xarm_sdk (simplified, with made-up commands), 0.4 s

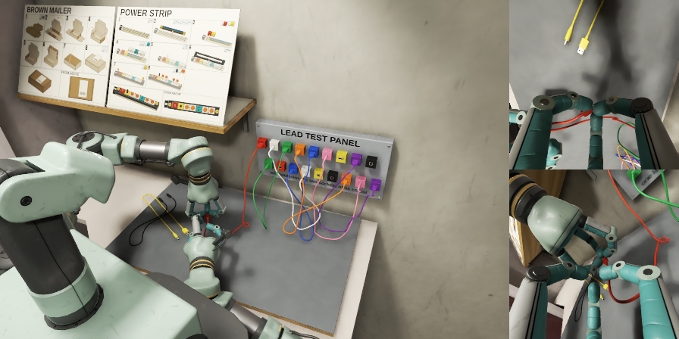R 433 207 138, 75 66 -3, 10 -16 -98, 19, tips 0 -17 133, 15 8 133, -15 9 132. L 493 244 112, 11 9 -99, 76 64 14, 6, tips 0 7 129, 13 -4 132, -13 -3 131. Base. Camera -53 -350 799, 66 50 -56, 57 -82 -6
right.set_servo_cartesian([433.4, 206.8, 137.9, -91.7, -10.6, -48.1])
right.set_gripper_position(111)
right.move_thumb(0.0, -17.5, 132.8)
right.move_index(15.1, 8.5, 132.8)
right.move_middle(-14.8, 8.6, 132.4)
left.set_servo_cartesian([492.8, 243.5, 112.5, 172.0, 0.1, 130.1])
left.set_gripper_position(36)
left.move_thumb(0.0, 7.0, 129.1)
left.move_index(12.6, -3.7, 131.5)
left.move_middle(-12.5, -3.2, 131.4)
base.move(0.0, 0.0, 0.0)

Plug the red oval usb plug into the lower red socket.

right.set_servo_cartesian([462.5, 223.5, 122.3, -89.2, -20.1, -46.5])
right.set_gripper_position(112)
right.move_thumb(0.0, -17.1, 132.7)
right.move_index(15.2, 8.5, 132.7)
right.move_middle(-15.5, 8.6, 133.1)
left.set_servo_cartesian([492.7, 243.4, 112.6, 172.0, 0.1, 130.1])
left.set_gripper_position(0)
left.move_thumb(0.0, 6.9, 129.0)
left.move_index(4.8, -2.8, 127.4)
left.move_middle(-4.5, -2.1, 126.6)
